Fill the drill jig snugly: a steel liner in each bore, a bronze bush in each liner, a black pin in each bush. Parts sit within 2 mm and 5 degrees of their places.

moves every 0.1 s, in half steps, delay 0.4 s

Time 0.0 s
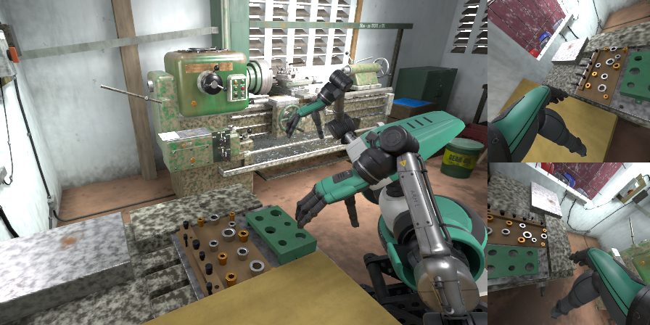C524 R554582495500600500401500516096t515488623i521606624m504606625r487607622l472604602e605591548 L547592378499600501599501485096t515512623i521394624m504394625r487393622l472396602e582604315

hold
R502494500 L502496500
R504486499e506486499 L504486499e504488499
R506474499500500502500e510474499 L506474499500500502500e508476499
R508460499e512462500 L506460499e512462498
R508454499500500502500e510456499 L506454499500500502500e512456498
R504446499e507450495 L504446499e512448500
R502442500e501452492 L502442500e505448505
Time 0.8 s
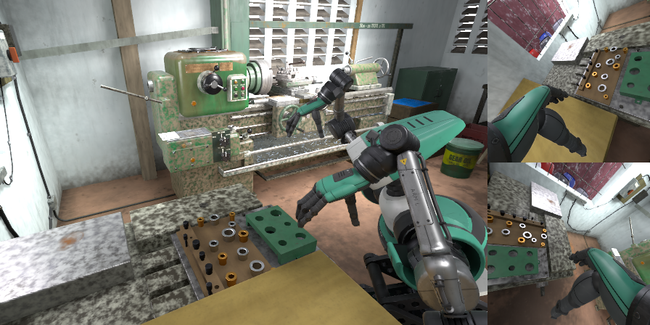C524 R554580495501600500401500516096t515488623i521606624m504606625r487607622l472604602e605590547 L547590378500600501599501485096t515512623i521394624m504394625r487393622l472396602e582603315

R500444500500500500500e501454492 L500444500e503450506
R500450500e505454493 L500450500e508452503
R500458500e510458497 L502458500e514456498
R502460500e510460499 L502462500e516458498
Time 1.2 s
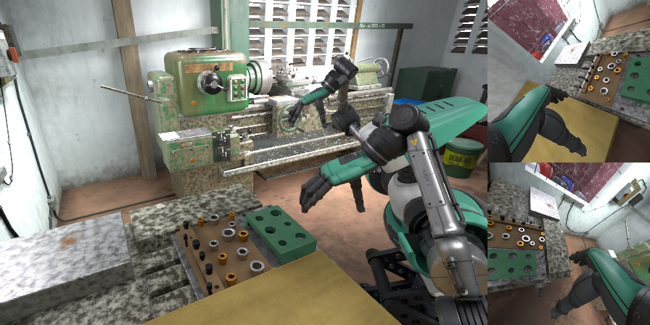C524 R556570495499600501401499516096t515488623i521606624m504606625r487607622l472604602e607581547 L548580378498600501599502485096t515512623i521394624m504394625r487393622l472396602e584594315

R500458500e510458499 L500460502500500502500e516454498
R500452500e509452495 L500452500e514450500
R500452498e512454496 L502452500e514450500
R500458498e510458497 L500458500e514454500
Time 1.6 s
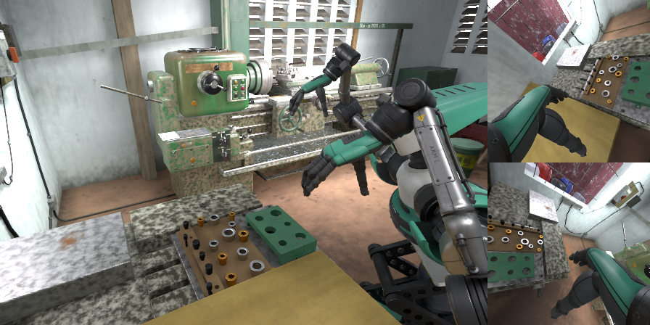C524 R556560495499600501401499516096t515488623i521606624m504606625r487607622l472604602e608572545 L548570378498600501599502485096t515512623i521394624m504394625r487393622l472396602e586584316

R498458500e510458497 L498458500e514454500
R498454500e509456495 L498454500e512452500
R500460500e510460497 L500460500e510456501
R500458500e507460495 L500458500e508456503
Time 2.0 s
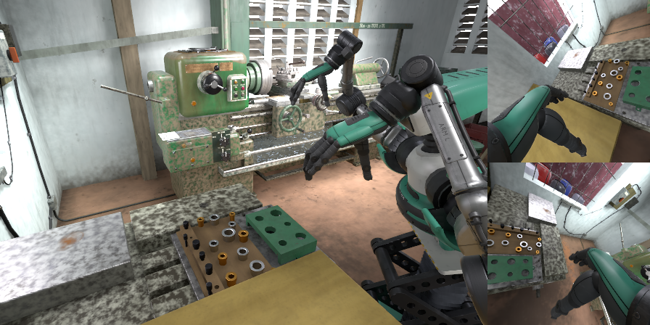C524 R556551495499600501401499516096t515488623i521606624m504606625r487607622l472604602e610563544 L548561378498600501599502486096t515512623i521394624m504394625r487393622l472396602e589574315

R498458500e507460495 L500458500e510456503
R498460500e507462495 L500460500e508458501
R500466500e506468497 L500466500500500498500e506464503
R500458500e503462494 L498460500e505458503
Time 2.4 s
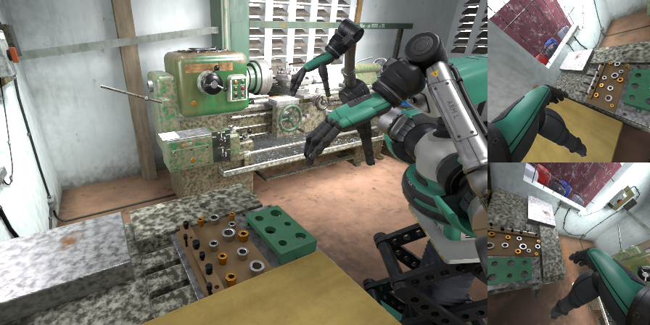C524 R556543495499600501401499516096t515488623i521606624m504606625r487607622l472604602e612554543 L548553378498600501599502485096t515512623i521394624m504394625r487393622l472396602e591565315

R498454500e505458493 L498454500e507454505
R498454500e505458493 L498454500e506454503
R498460500e503464494 L498460500e505462505
R496464501e501468494 L498464500e505464503
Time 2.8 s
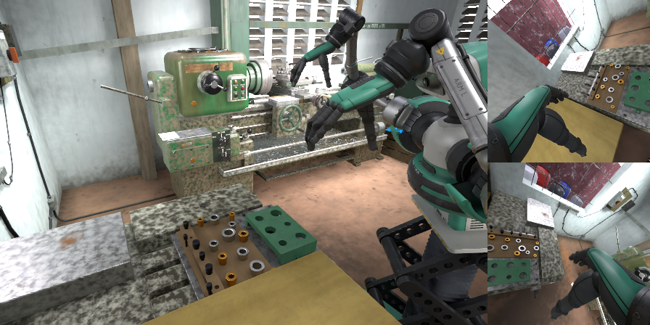C524 R555535495499600501401499516096t515488623i521606624m504606625r487607622l472604602e613546542 L548545378499600501599501486096t515512623i521394624m504394625r487393622l472396602e593557316

R496468501500500498500e501472494 L498468500e506468503
R498476500e499480494 L498476500e505474503
R498486500e497490496 L498486500498500500500e497488506
R498496500500500500500e495500497 L498496500
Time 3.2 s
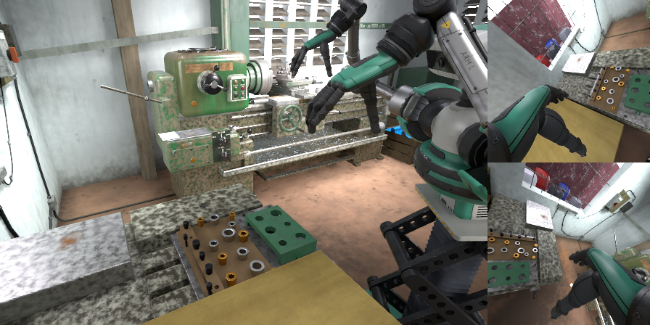C524 R555526495499600501401499516096t515488623i521606624m504606625r487607622l472604602e614538541 L547536378499600501599501486096t515512623i521394624m504394625r487393622l472396602e594549317

R498500500
hold
hold
hold
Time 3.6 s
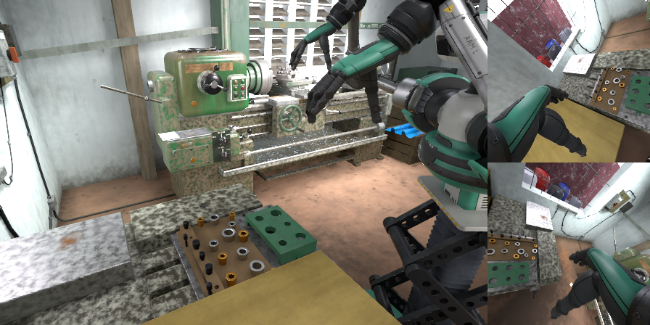C524 R554522495500600501401500516096t515488623i521606624m504606625r487607622l472604602e614534540 L547532378499600501599501485096t515512623i521394624m504394625r487393622l472396602e594544317

hold
B502496502
B506489506
B512479511
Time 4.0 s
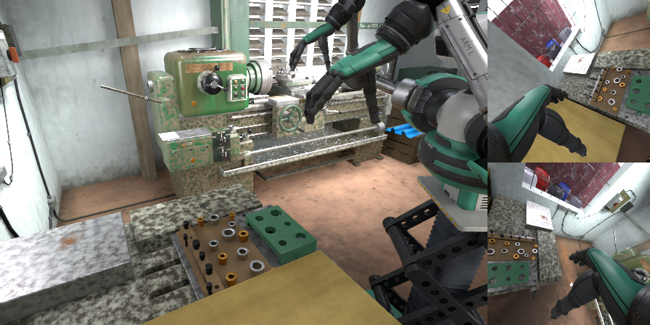C524 R554523495500600500401500516096t515488623i521606624m504606625r487607622l472604602e613534539 L546532378499600500599501486096t515512623i521394624m504394625r487393622l472396602e593544318

L497498508500500498500 B518469515
B524459520
B529452524
B532446527
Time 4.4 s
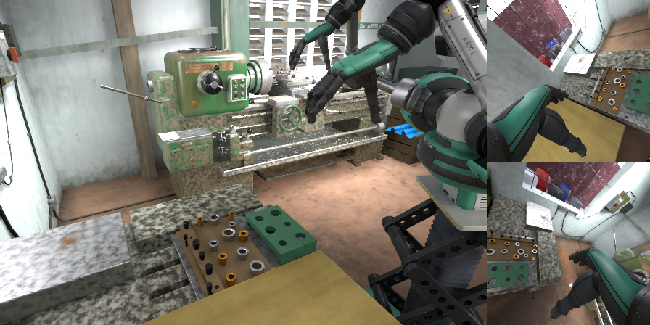C524 R553522495500600501401500515096t515488623i521606624m504606625r487607622l472604602e612534541 L547532379499600501599501487096t515512623i521394624m504394625r487393622l472396602e594544319

B535442529
B537439531
B538438532
L498500502 B537439532
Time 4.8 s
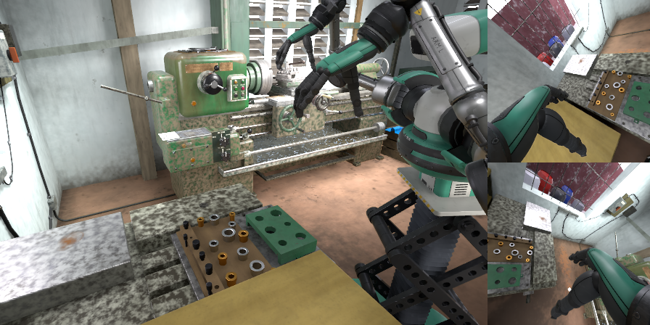C524 R541522508500600501400500509096t515488623i521606624m504606625r487607622l472604602e599534554 L542532391500600501600500492096t515512623i521394624m504394625r487393622l472396602e593544332

B536440531
B534444528
B530449525
B526456522
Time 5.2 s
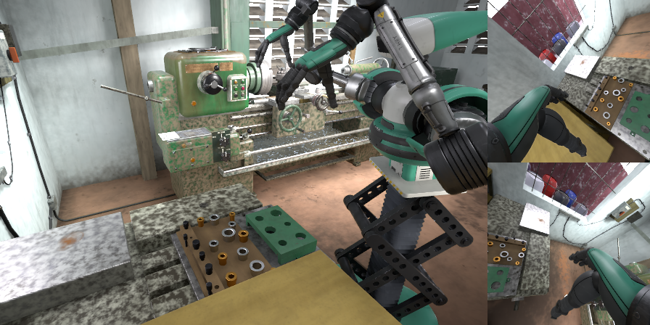C524 R523522524500600501400500500096t515488623i521606624m504606625r487607622l472604602e578534574 L534532407500600501600500501096t515512623i521394624m504394625r487393622l472396602e590544353

B521464519
B516473514
B510482509
hold
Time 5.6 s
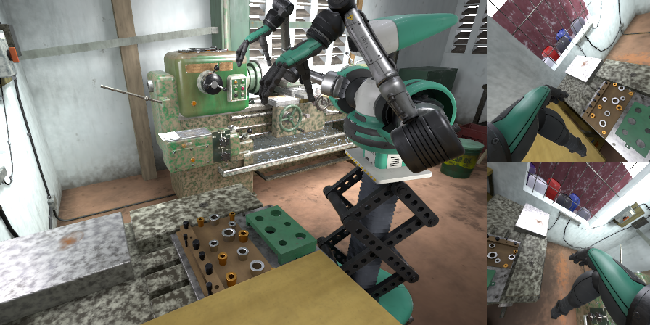C524 R506523537500600500400500493096t515488623i521606624m504606625r487607622l472604602e556534592 L525532422500600500600500509096t515512623i521394624m504394625r487393622l472396602e585544372

hold
hold
hold
hold
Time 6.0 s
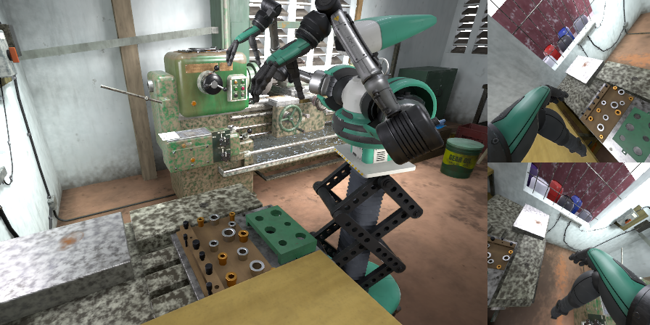C524 R497523542500600500401501489096t515488623i521606624m504606625r487607622l472604602e543534600 L521532428500600500599500512096t515512623i521394624m504394625r487393622l472396602e582544381

hold
hold
hold
hold
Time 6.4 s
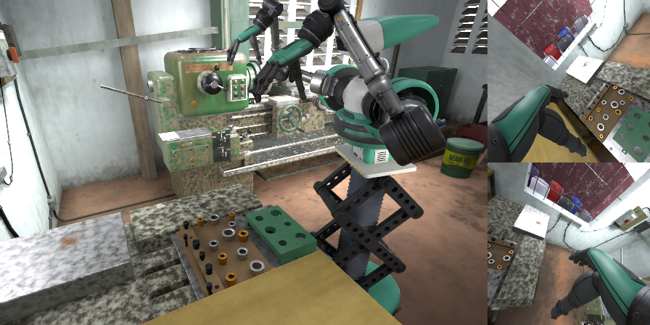C524 R498522541500600501401500489096t515488623i521606624m504606625r487607622l472604602e543534600 L522532427499600501599501512096t515512623i521394624m504394625r487393622l472396602e582544382

E502502
E514518
E535548
E561583
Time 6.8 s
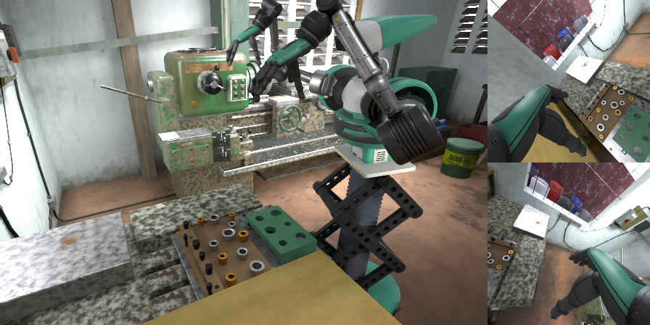C524 R498522542500600501401500489096t515488623i521606624m504606625r487607622l472604602e543534600 L522532427500600501599500512096t515512623i521394624m504394625r487393622l472396602e582544382

E581610
E588620
E581610
E560582
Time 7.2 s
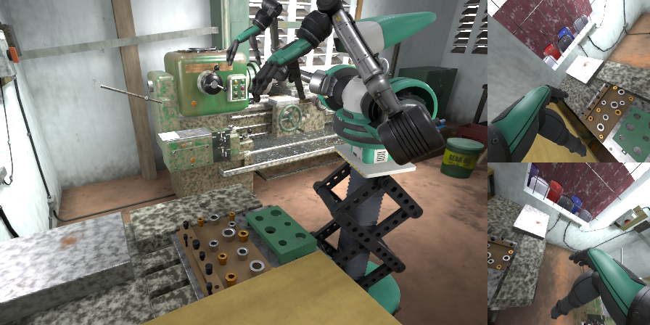C524 R498522542500600501401500489096t515488623i521606624m504606625r487607622l472604602e543534600 L522532427500600501599500512096t515512623i521394624m504394625r487393622l472396602e582544382

hold
hold
hold
hold
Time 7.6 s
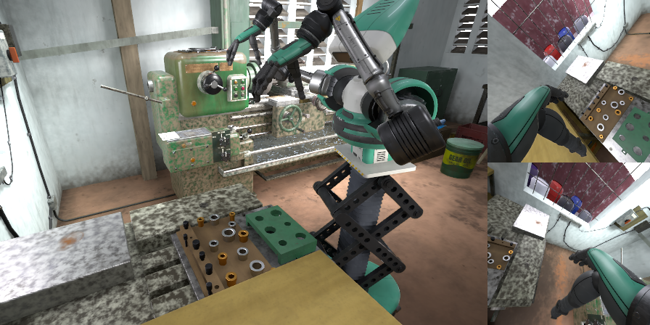C524 R498522542500600501401500489096t515488623i521606624m504606625r487607622l472604602e543534600 L522532427500600501599500512096t515512623i521394624m504394625r487393622l472396602e582544382

hold
hold
hold
hold
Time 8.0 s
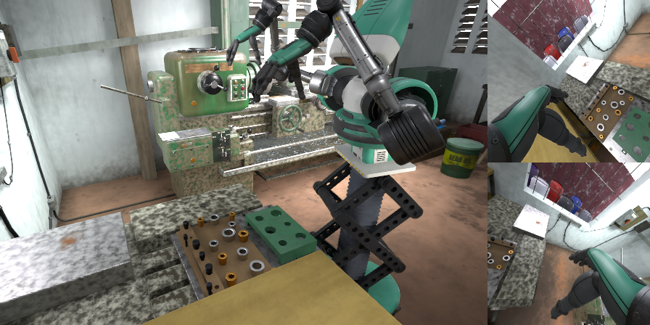C524 R498522542500600501401500489096t515488623i521606624m504606625r487607622l472604602e543534600 L522532427500600501599500512096t515512623i521394624m504394625r487393622l472396602e582544382

Li501500500r500508501l500502501
Li502500500m501500500r500538496l502520507
Li502500500m502500500r502563471l505551498
Lr502553450l507562471
Lr502526452l505541452
Lr501504473l502514463
hold
Ll501500498
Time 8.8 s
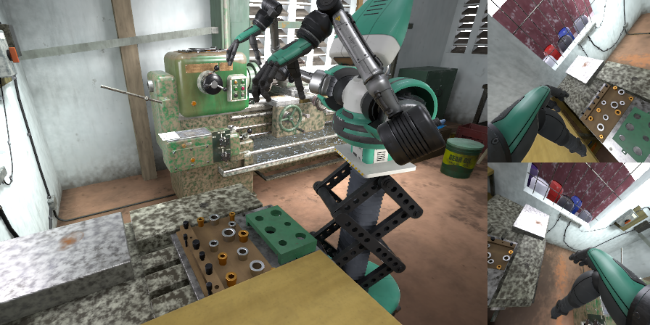C524 R498522542500600501401500489096t515488623i521606624m504606625r487607622l472604602e543534600 L522532427500600501599500512096t515512623i523395624m505394625r487434615l474420609e582544382

L499502502r500500499l501500498
L490508503500504500500
L474520509500512497500
L456536513501520496500l500500499e479524509
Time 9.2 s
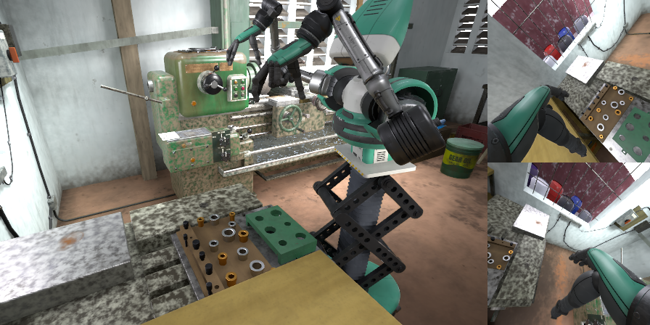C524 R498522542500600501401500489096t515488623i521606624m504606625r487607622l472604602e543534600 L522532427500600501599500512096t515512623i523394624m506394625r490460567l478462563e582544382

L439556520501528496500e471538513
L425578525501534496500l500499499e468550517
L415598530501540496500e468562521
L410620534502542497500e469572527
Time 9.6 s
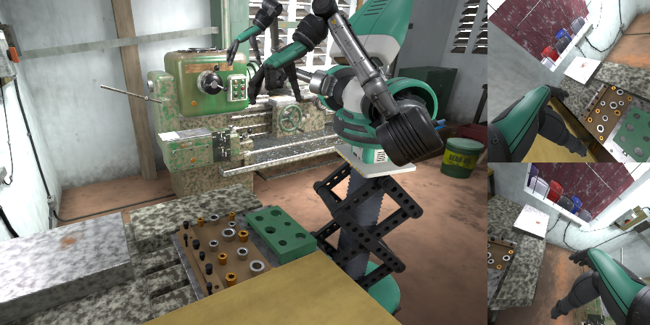C524 R498522542500600501401500489096t515488623i521606624m504606625r487607622l472604602e543534600 L519535428501600500600499507096t515512623i523394624m506394625r490460566l479462561e582545382

L413640536503544500500e473584530
L419662538503544500500e484596533
L429676538503542502500e490598537
L443684538502538504500e504600540
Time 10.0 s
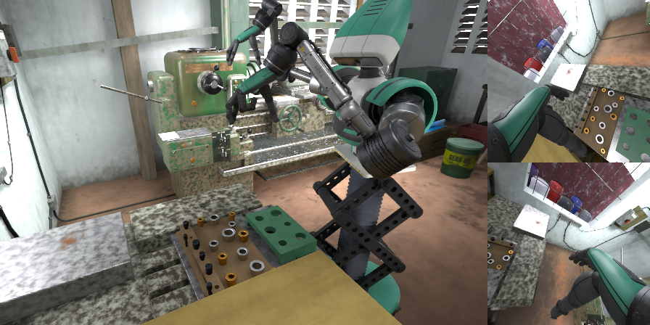C524 R498522542500600501401500489096t515488623i521606624m504606625r487607622l472604602e543534600 L503551434505600500598495483096t515512623i523394624m506394625r490460566l479461560e575554385

L460688538503534507500e514598539
L477684535503532507500e522592541
L492672531500526507500e528582537
L503650530498522506500e530570534
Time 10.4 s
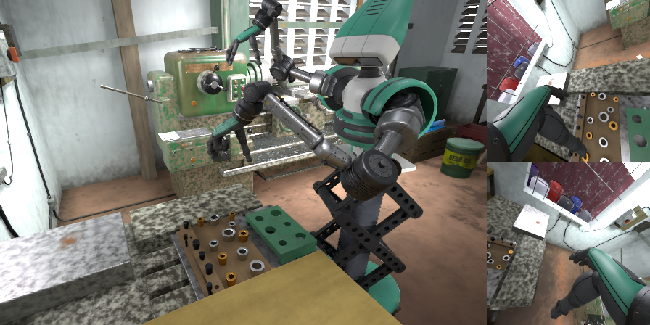C524 R498522542500600501401500489096t515488623i521606624m504606625r487607622l472604602e543534600 L487584441506600501589495455096t515512623i523394624m506394625r490460566l479461560e571572392

L510626524498518506500e528556530
L512594518499512504500e525540523
L509560511500508503500e518526516
L507530505
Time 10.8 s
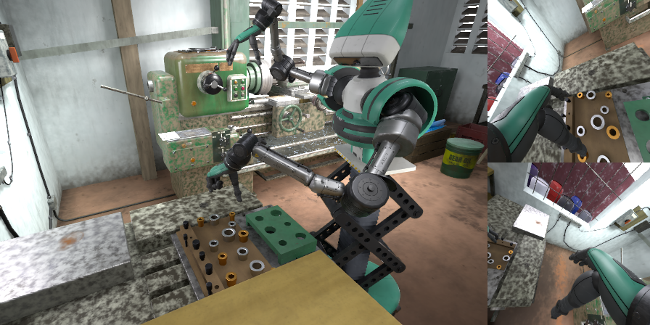C524 R498522542500600501401500489096t515488623i521606624m504606625r487607622l472604602e543534600 L483619448502600501578499438096t515512623i523394624m506394625r490460566l479461560e574590400

hold
hold
hold
hold
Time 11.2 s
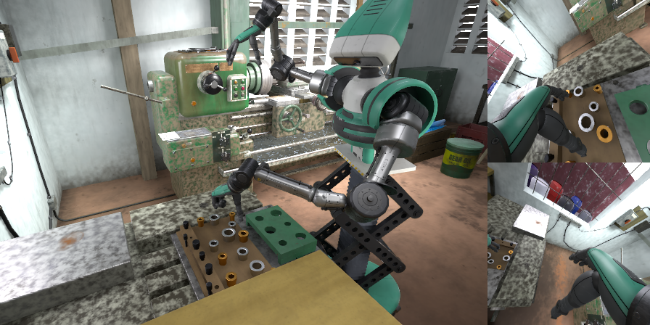C524 R498522542500600501401500489096t515488623i521606624m504606625r487607622l472604602e543534600 L484637451500600500573500431096t515512623i523394624m506394625r490460566l479461560e579599405

hold
L502498501
hold
L500498500
L500498500
hold
Li501502501
L500512500t500494501i500509501m500506500
L500528500t500489501i500514501m500512500
L502546501499500502500t500489501i500512500m500512500
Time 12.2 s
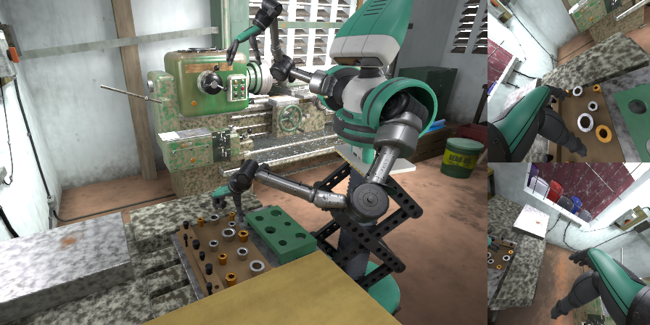C524 R498522542500600501401500489096t515488623i521606624m504606625r487607622l472604602e543534600 L485637451500600500573500431096t515512623i523394624m506394625r490460566l479461560e579599405

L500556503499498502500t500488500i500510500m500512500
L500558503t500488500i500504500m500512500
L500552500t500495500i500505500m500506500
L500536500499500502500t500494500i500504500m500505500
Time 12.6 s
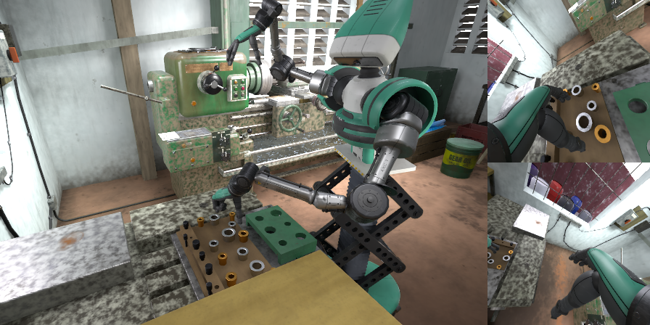C524 R498522542500600501401500489096t515488623i521606624m504606625r487607622l472604602e543534600 L485640451500600500573500431084t515504624i523406626m506402625r490460566l479461560e580600406

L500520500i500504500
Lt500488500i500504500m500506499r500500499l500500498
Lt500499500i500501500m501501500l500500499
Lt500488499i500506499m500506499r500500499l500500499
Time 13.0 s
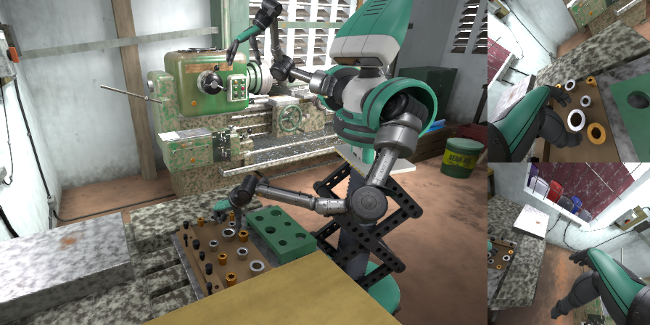C524 R498522542500600501401500489096t515488623i521606624m504606625r487607622l472604602e543534600 L485651452500600500573500432064t515493624i523414626m506414625r490460566l479461560e581603408

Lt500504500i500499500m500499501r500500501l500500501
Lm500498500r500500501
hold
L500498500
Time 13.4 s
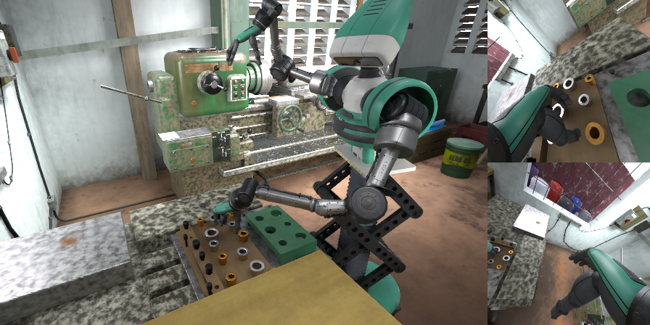C524 R498522542500600501401500489096t515488623i521606624m504606625r487607622l472604602e543534600 L484653452499600499573500432053t515486624i523418626m506418625r490460566l479461559e581603409

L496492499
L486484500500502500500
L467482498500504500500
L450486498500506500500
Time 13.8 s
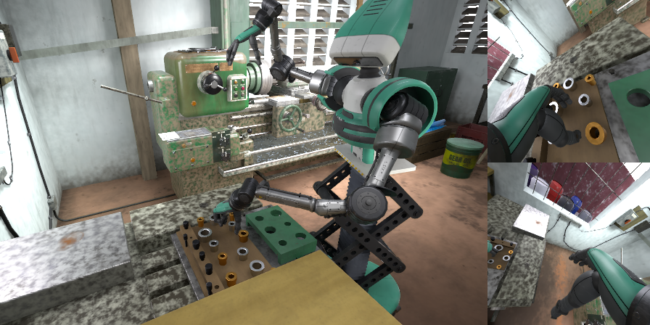C524 R498522542500600501401500489096t515488623i521606624m504606625r487607622l472604602e543534600 L484653452499600499573500432056t515489624i523417626m506417625r490460566l478461560e581603409

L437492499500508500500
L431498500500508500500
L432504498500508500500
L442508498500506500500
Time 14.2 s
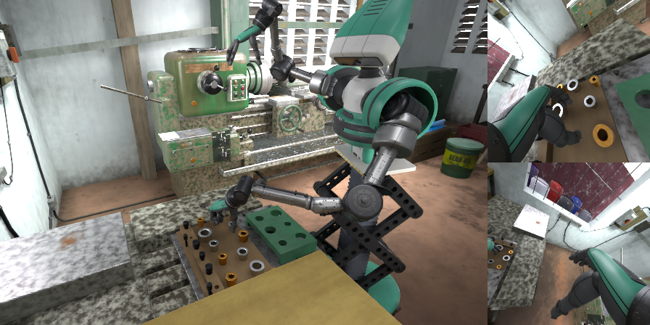C524 R498522542500600501401500489096t515488623i521606624m504606625r487607622l472604602e543534600 L480650451499600499572500431057t515489624i523417626m506417625r490460566l478461560e578602410

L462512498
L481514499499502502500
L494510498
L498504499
